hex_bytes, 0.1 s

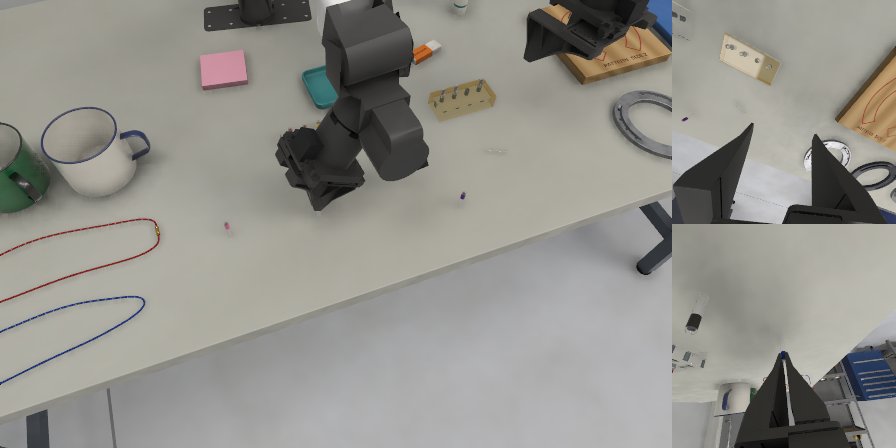R -29 572 375, -52 82 -23, 42 1 -91, 5. L 293 479 579, 0 100 -6, 82 3 57, 75. Camera 607, -1 86 51, 100 1 0

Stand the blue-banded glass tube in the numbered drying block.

7FD8027FC800800800F5C800800800800800800000
